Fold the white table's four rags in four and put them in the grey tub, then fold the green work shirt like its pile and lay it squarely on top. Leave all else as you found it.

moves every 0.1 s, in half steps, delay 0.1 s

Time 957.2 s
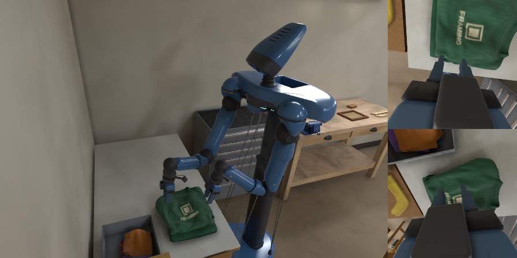C528 R469755511491599494467503594044e527721570 L528755511474596496468496595039e612738518

R458518533
R460520530502498501500
R463522527502498501500
R464524525503500503500
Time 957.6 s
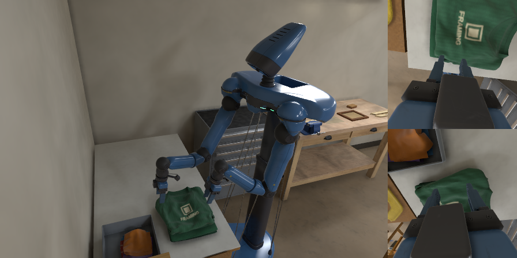C528 R460759518491599495466502594066e522720573 L527755511474596496468496595039e612738518

R468526523
R471530520503498500500
R474532520
R476532517501498498500
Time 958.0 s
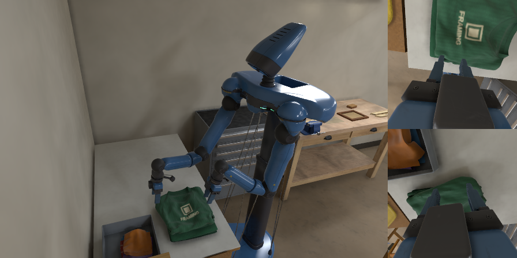C528 R452766523491600497466500594066e519719574 L528755511474596496468496595039e612738518

R477536515501498498500
R480542515503498497500
R486548511501498496500
R488550508501498496500
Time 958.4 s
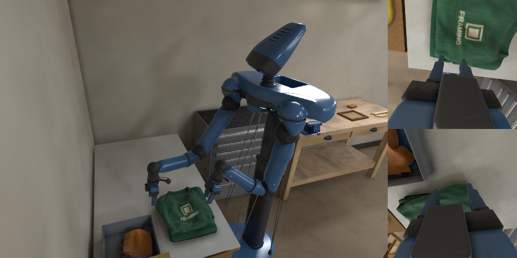C528 R447774527493600498464499593066e516717575 L528755511474596496468496595039e612738518

R492550507
R499550502500500497500
R500550500500500497500
R500546500501500498500
